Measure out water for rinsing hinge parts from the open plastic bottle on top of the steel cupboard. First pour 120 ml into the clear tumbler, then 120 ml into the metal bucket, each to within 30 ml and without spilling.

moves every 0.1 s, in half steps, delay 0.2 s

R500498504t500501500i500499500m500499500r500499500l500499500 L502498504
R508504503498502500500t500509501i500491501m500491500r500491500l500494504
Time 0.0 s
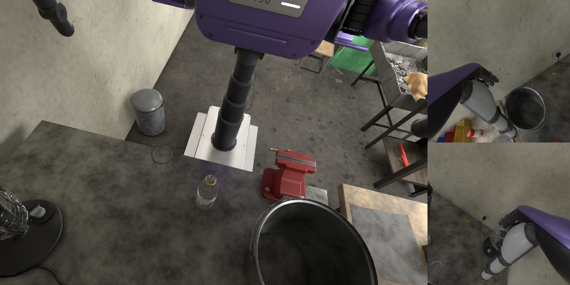C557 R434559322500600500478500402168t526482716i537682718m507683719r478684713l451681680e371543438 L580550268501600500521500598168t526519716i537318718m507317719r478316713l451319680e686534345

R520514502496508498500t500513501i500485501m500488500r500488500l500492504
R534526503492514495500t500515501i500487500m500488500r500488500
R544534504490516495500t500513500i500489500m500488500r500488500
R556544503489520493500t500512500i500488500m500488500r500488500l500499501
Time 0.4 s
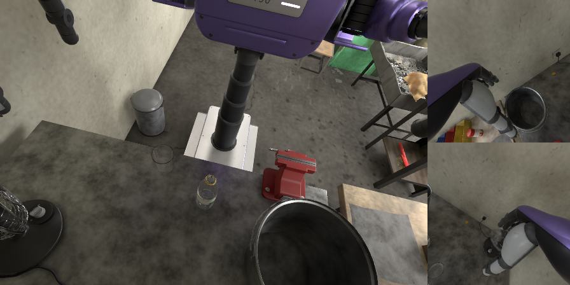C557 R438562321502600497472497404147t526496718i537667720m507671719r478671713l451673684e371544438 L579550268500600500522500598168t526519716i537318718m507317719r478316713l451319680e686534345

R566554502487524491500t500512500i500488500m500488500r500488500l500499501
R572562502487526491500t500512500i500489500m500488500r500488500l501496502
R576564503487528491500t500504500i500495500m500490500r500495500l501491504
R576564503487528491500t500503500i500497500m500495500r500495500l500490504
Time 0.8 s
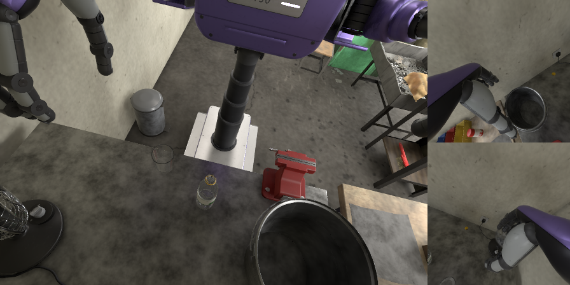C557 R452574321506598484453488412115t526512718i537651719m507654719r478655713l451671685e372548434 L579550268500600500522500598168t526519716i537318718m507317719r478316713l451319680e686534345

R576564503487528491500t500501500m500501500r500496500l500488504
R574566502489526491500t500508500i500495500m500499500l500489502e549514424
R574566502489526491500t500501500i500499500r500499500l500499501e556492429
R574566504489528489500t500505500i500497500m500496500l500498500e566464435
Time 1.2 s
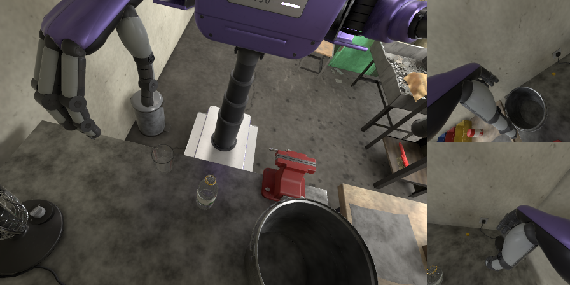C557 R468589320508595468433481428106t526517718i537647719m507650719r478649713l452654691e379549422 L579550268500600500522500598168t526519716i537318718m507317719r478316713l451319680e686534345

R574564506489528491500t500497500i500502500m500499500l500497500e578440438
R572564506489528491500l499500499e592432438
R570564506489528491500l499504499e606434437
R566566508491528491500t500499500l499506498e613466427
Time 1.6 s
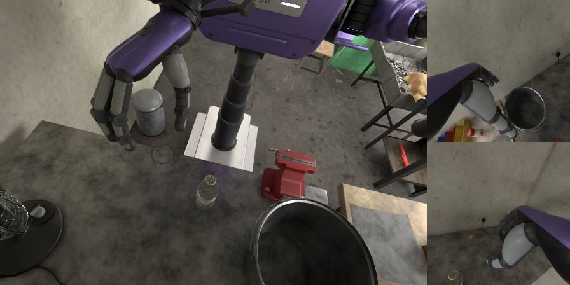C557 R484604319507589454416480449105t526517718i537647719m507648719r478649713l453647693e396536409 L579550268500600500522500598168t526519716i537318718m507317719r478316713l451319680e686534345

R563566509491528493500l499503499e606514415
R563566509491528493500l499505498e609518419
R561568509489528491500l498506498e610514431
R559564511489526491500e609516441
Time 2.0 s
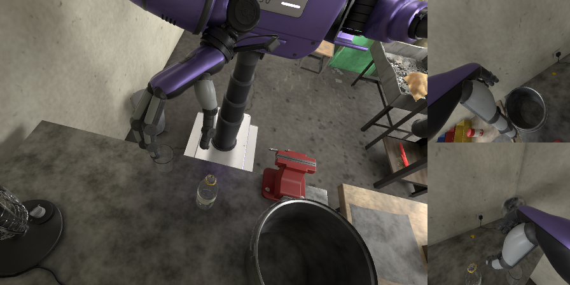C557 R497619320501582443406482472106t526516718i537648719m507648719r478649713l453647694e421532393 L579550268500600500521500598168t526519716i537318718m507317719r478316713l451319680e686534345

R555566513489526491500e605524447
R551568512489526491500l499506498e602534453
R551572512489528491500e594554454
R551574510489528489500e584576455
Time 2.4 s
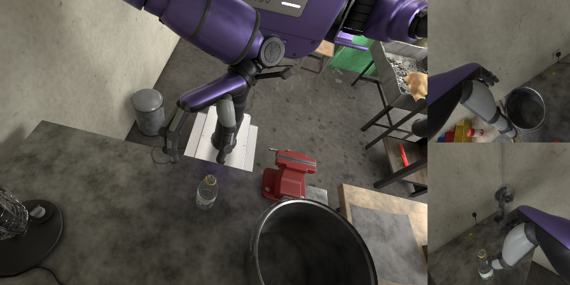C557 R509633321492574434401487496106t526516718i537648719m507648719r478649713l453647694e448536381 L579550268500600500522500598168t526519716i537318718m507317719r478316713l451319680e686534345

R547574508487526491500e574576462
R540574507489524491500e569568472
R531566509491520491500e554558481
R522552506491514491500e531542489
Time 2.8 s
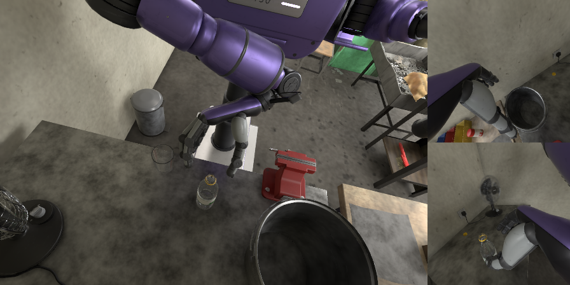C557 R518650322481567429402494521106t526516718i537648719m507648719r478649713l454646694e469551372 L580550268500600500521500598168t526519716i537318718m507317719r478316713l451319680e686534345

R511540507495508494500
R506528505499504494500
R502512502
hold
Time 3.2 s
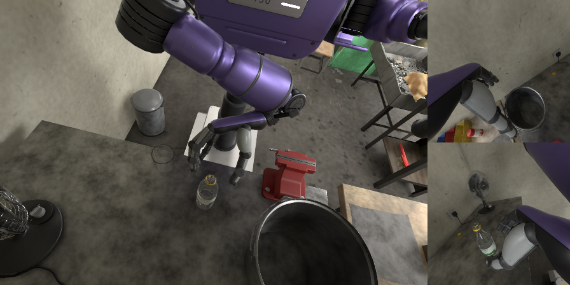C557 R521660323475563426405499531106t526516718i537648719m507648719r478649713l454646694e477559370 L579550268500600500522500598168t526519716i537318718m507317719r478316713l451319680e686535345

hold
hold
R500498504
hold
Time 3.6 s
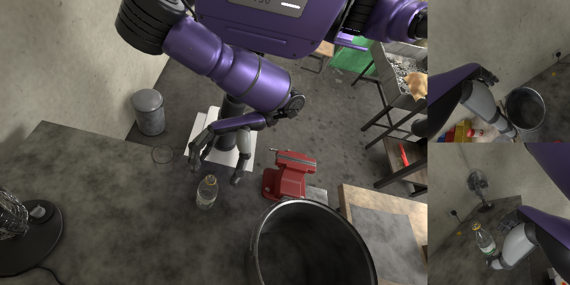C557 R522660323477564427405500530106t526516718i537648719m507648719r478649713l454646694e476559370 L579550268500600500522500598168t526519716i537318718m507317719r478316713l451319680e686534345

R499498506
hold
hold
R502498504
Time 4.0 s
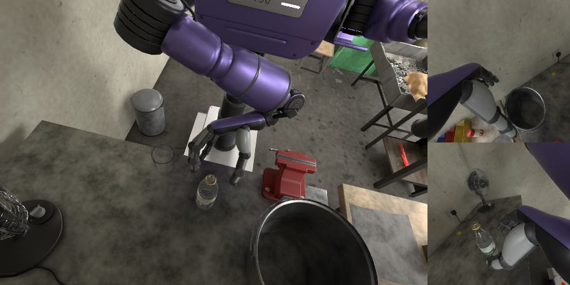C557 R521660323477564427405500530106t526516718i537648719m507648719r478649713l454646694e476559370 L579550268500600500522500598168t526519716i537318718m507317719r478316713l451319680e686535345

hold
R500498502t500503500i500497500m500497500r500497500l498508497
R495508490t500505500i500495500m500495500r500495500l498506497
R490520475t500505500i500495500m500495500r500495500e482532494 L500498504
R487530465t500505500i500495500m500495500r500495500l499502498e475552492
R484534456t500504500i500495500m500495500r500495500l500496500e468556493
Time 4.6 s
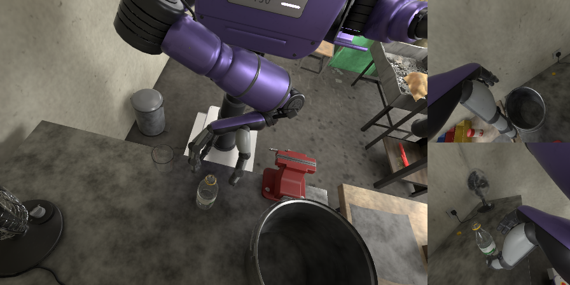C557 R521661321477564427405500530099t526519718i537644719m507644719r478645713l452651692e475561370 L580550268500600500522500598168t526519716i537318718m507317719r478316713l451319680e686534345

R485530461t500504500i500495500m500495500r500495500l500494500e472552494
R489522467t500504500i500495500m500495500r500495500l500495500e476546496
R490512475t500504500i500495500m500495500r500495500l500496500e482534498
R493514487t500504500i500495500m500495500r500495500l500495500e484532499
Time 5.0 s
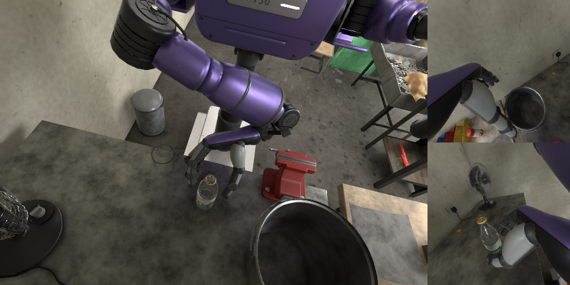C557 R517668311476565428405500531087t527524718i536638719m507638719r478639713l452646691e470571368 L579550268500600500522500598168t526519716i537318718m507317719r478316713l451319680e686534345

R497502492t500504500i500495500m500495500r500495500l500495500
R500500498t500504500i500495500m500495500r500495500l500495500
Rt499504500i500495500m500495500r500495500l500495500
Rt499504500i500495500m500495500r500495500l500495500
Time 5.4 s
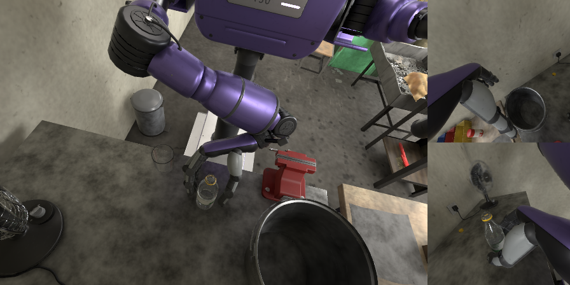C557 R516671308477564427405500531075t527529718i536631719m507631719r478632713l452640691e469574368 L579550268500600500522500598168t526519716i537318718m507317719r478316713l451319680e686534345

Rt500504500i500495500m500495500r500495500l500495500
Rt500504500i500495500m500495500r500495500l500495500
Rt500505500i500495500m500495500r500495500l500495500
Rt500505500i500495500m499500500r500495500l500495500
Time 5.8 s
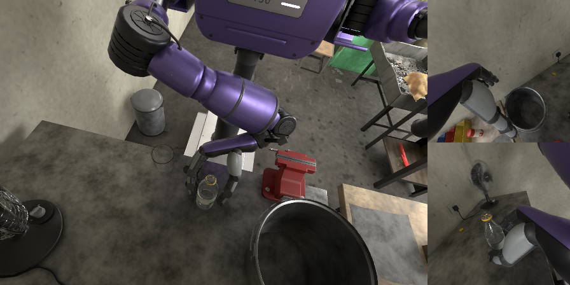C557 R516671308477564427405500530064t526534718i536624719m507625719r478626713l452634691e469574368 L579550268500600500522500598168t526519716i537318718m507317719r478316713l451319680e686535345

Rt500505500i500495500m500501500r500495500l500495500
Rt500501500i500499500m500499500r500495500l500494500
Rt500509498i500496499m500496499l500492500
Rt501518496i500491497m500493498
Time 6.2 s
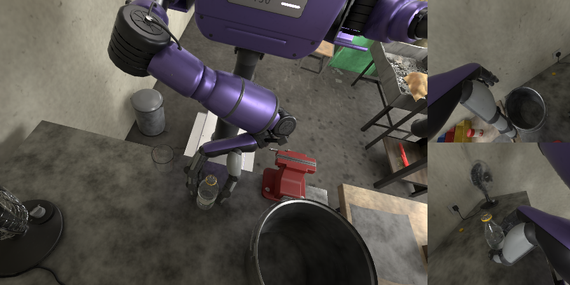C557 R516671308477564427405500530058t526538718i536620720m507624720r478619713l452627691e469574368 L579550268500600500522500598168t526519716i537318718m507317719r478316713l451319680e686534345

Rt502525495i500487497m500492498
hold
Rt502524495i499486497m500491498r500498500l500498500
Rt501523495
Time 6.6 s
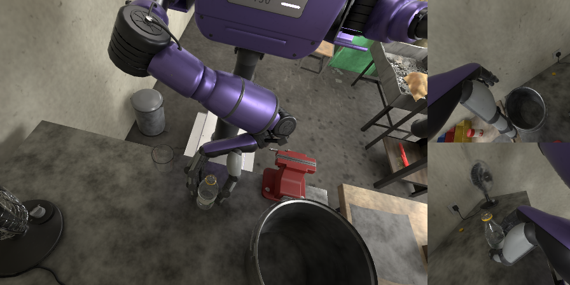C557 R516671308477564427405500530053t527541717i537619719m507622719r478616713l452620691e469574368 L579550268500600500522500598168t526519716i537318718m507317719r478316713l451319680e686535345

R500498504
R495492508
R491482515502500500500e492490499
R486472525506500503500e490470503 Le481506490
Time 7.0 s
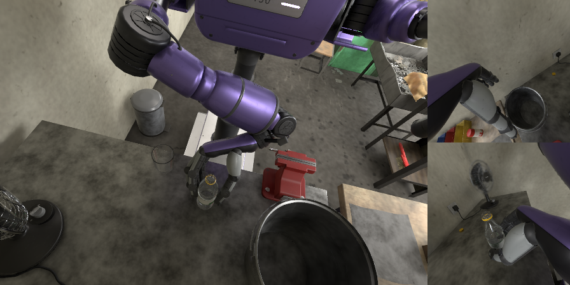C557 R516671308477564427405500530052t527542717i536619719m506621719r478614713l452618691e468574368 L579550268500600500522500598168t526519716i537318718m507317719r478316713l451319680e686535345

R483464537510500503500e492456505
R479462552518502506500e491450507
R476462564525504508500e491444509
R480470575531504509500e499448510
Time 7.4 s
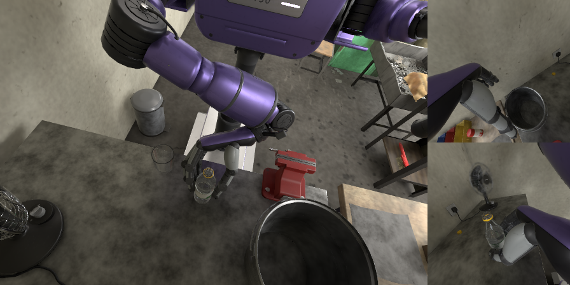C557 R512665315476567430404497529052t526542717i536618719m506622720r478614713l452618691e466563370 L579550268500600500522500598168t526519716i537318718m507317719r478316713l451319680e686534345

R483474577533504511500e507456509
R483480577533504513500e513464507
R485486577535504513500e513466507
R483490577535504511500e511474507
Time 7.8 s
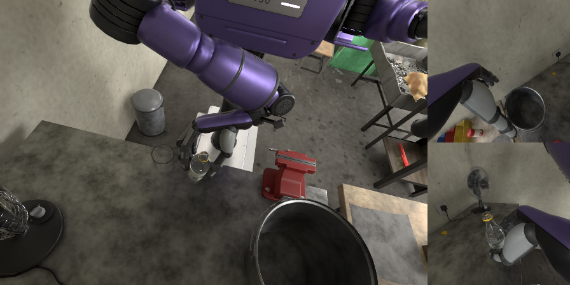C557 R507660332471580447405484528052t526541717i536618719m506622720r478614713l452618691e466551372 L579550268500600500522500598168t526519716i537318718m507317719r478316713l451319680e686534345

R481490575535504511500e507478507
R476492574535504511500e504484504
R470494572535506511500e498488504
R458498569533506511500e488494503
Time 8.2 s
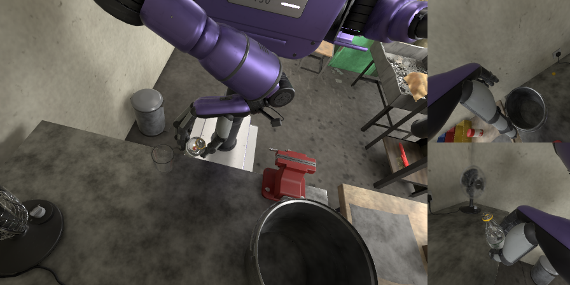C557 R502659350464588468407471523052t526541717i536618719m506621720r478614713l452618691e468543374 L579550268500600500522500598168t526519716i537318718m507317719r478316713l451319680e686534345

R446502564533506511500e476502502
R433508554533508509500e466510501
R426514548533508509500e468502503
R426520540533506509500e484496505
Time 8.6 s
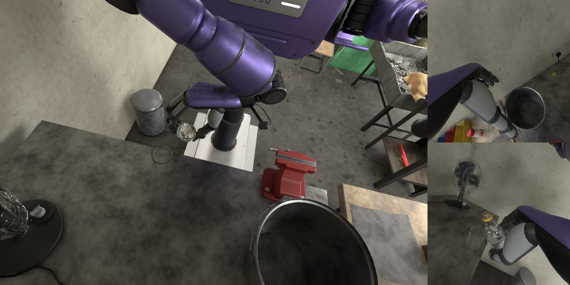C557 R491660365457590490410459517052t526541718i536618719m506621720r478614713l452618691e463540376 L580550268500600500522500598168t526519716i537318718m507317719r478316713l451319680e686534345

R437524533531506509500e486516497
R450522524527504508500e479536490
R458522516521502508500e481542488
R471518514516502505500e487536491
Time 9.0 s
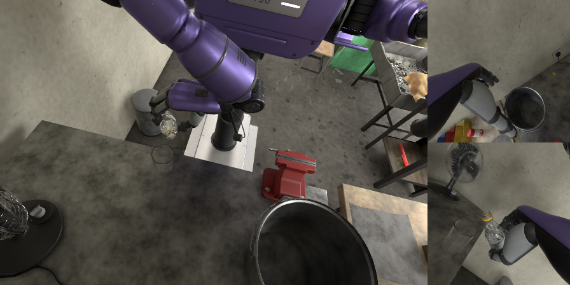C557 R475665375453587514413451510052t526541718i536618719m506621720r478614713l452618691e458541376 L580550268500600500521500598168t526519716i537318718m507317719r478316713l451319680e687534345

R483512513510502503500
R491504507504500502500t502526494i500486497m501491497r500498500l500498500
hold
hold
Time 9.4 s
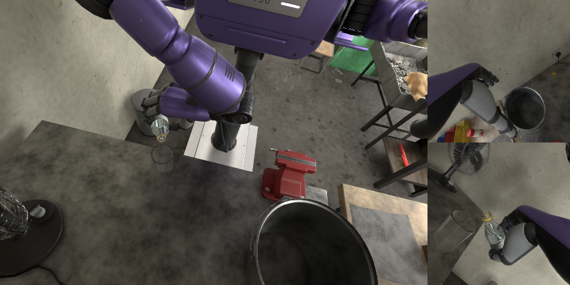C557 R469669378450583525415448505052t527541718i536618719m506621720r478614713l452618691e456545375 L579550268500600500522500598168t526519716i537318718m507317719r478316713l451319680e686534345

hold
hold
hold
hold
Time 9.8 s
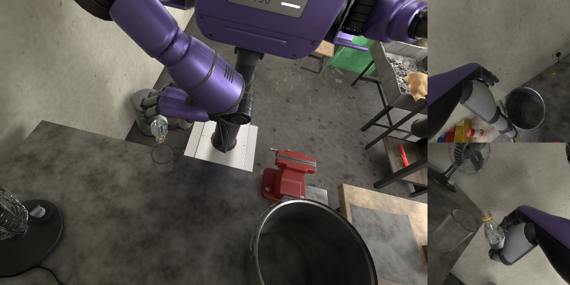C557 R468669378450583524415447505052t527541718i537618719m507621719r478613713l452616691e456545375 L579550268500600500522500598168t526519716i537318718m507317719r478316713l451319680e686534345

R504498500
hold
hold
hold
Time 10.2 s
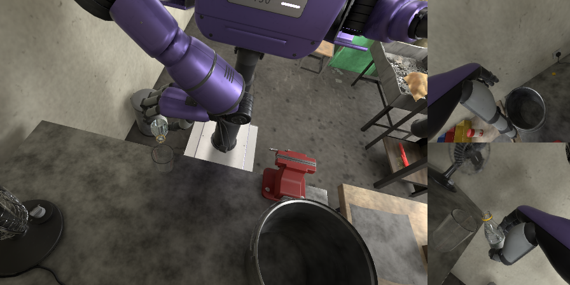C557 R469670377450583524415447505052t527541718i537618719m507621719r478613713l452616691e456545375 L579550268500600500522500598168t526519716i537318718m507317719r478316713l451319680e686534345

hold
hold
hold
hold
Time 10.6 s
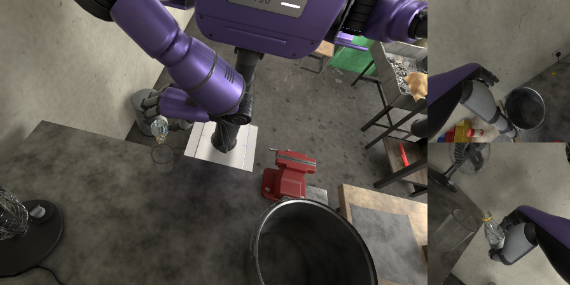C557 R469670377450583524415447505052t527541718i537618719m507621719r478613713l452616691e456545375 L579550268500600500522500598168t526519716i537318718m507317719r478316713l451319680e686534345

hold
hold
hold
hold
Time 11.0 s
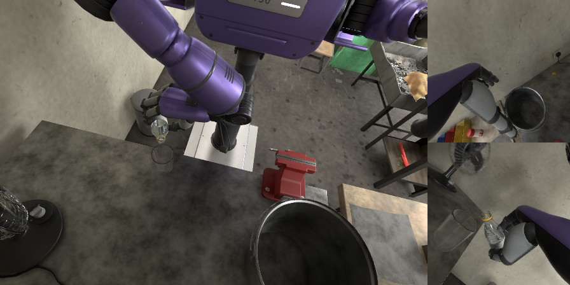C557 R469670377450583524415447505052t527541718i537618719m507621719r478613713l452616691e456545375 L579550268500600500522500598168t526519716i537318718m507317719r478316713l451319680e686534345

hold
R502492504512498503500e512510495
R502488504524498506500e533506493
R502488500524498506500e539496495
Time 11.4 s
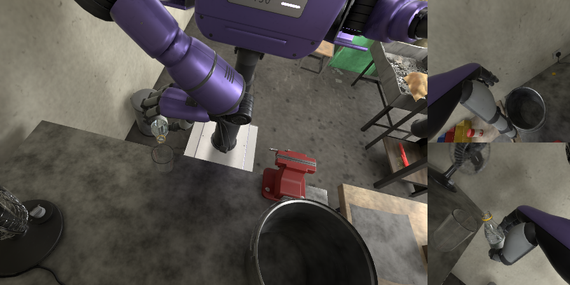C557 R469669378450583525415447504052t527541718i537618719m507621719r478613713l452616691e457545375 L579550268500600500522500598168t526519716i537318718m507317719r478316713l451319680e686534345

R502488500520498506500e536494497
R502486502516498503500e530494499
R502482502512498503500e528496498
R504484502510500501500e524494500
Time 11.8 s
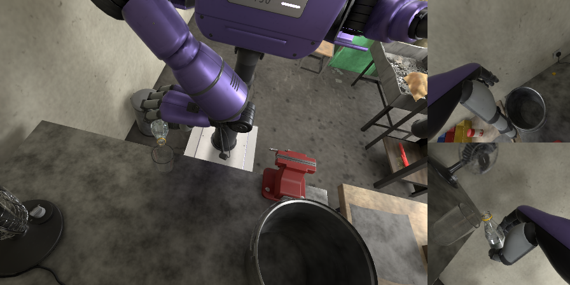C557 R468667378446574539418444493052t527541718i537618719m507621719r478613713l452616691e466543375 L580550268500600500522500598168t526519716i537318718m507317719r478316713l451319680e686534345

R502486502508500501500e522496500
R502486500508498503500e522502498
R502486500508498503500e520504498
R502490502506498501500e518506498
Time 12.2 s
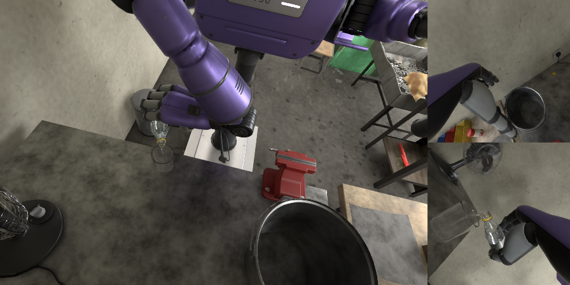C557 R468664379445570546419443488052t527541718i537618719m507621719r478613713l452616691e471539376 L579550268500600500521500598168t526519716i537318718m507317719r478316713l451319680e686534345

R502490502504498500500e514506497
Re508510497
hold
hold
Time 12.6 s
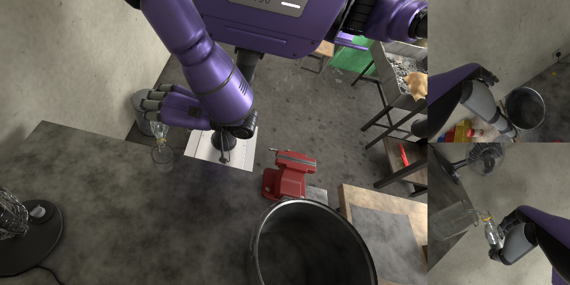C557 R468662379444566549419443485052t527541718i537618719m507621719r478613713l452616691e474538376 L579550268500600500522500598168t526519716i537318718m507317719r478316713l451319680e686534345

hold
hold
hold
hold
